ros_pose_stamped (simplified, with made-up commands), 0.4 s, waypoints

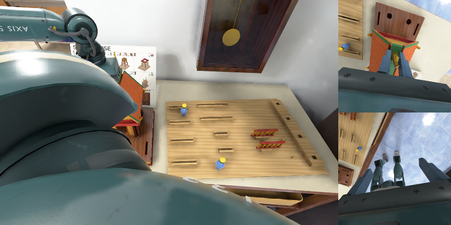R 382 -166 455, 0 0 -100, 0 -100 0, 110. L 183 470 280, 1 -1 -100, -79 62 -2, 18. Base. Head 49 49. Camera 81 59 628, 44 50 -75, 75 -66 0
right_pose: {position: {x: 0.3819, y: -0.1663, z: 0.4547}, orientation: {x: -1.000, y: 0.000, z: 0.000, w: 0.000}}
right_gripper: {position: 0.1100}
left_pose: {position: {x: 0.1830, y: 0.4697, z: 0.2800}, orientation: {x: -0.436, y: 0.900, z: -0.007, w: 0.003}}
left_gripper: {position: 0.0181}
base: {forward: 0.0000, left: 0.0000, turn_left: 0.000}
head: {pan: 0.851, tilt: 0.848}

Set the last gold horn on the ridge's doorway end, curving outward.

right_pose: {position: {x: 0.3821, y: -0.1661, z: 0.4546}, orientation: {x: -1.000, y: 0.000, z: 0.000, w: 0.000}}
left_gripper: {position: 0.0321}
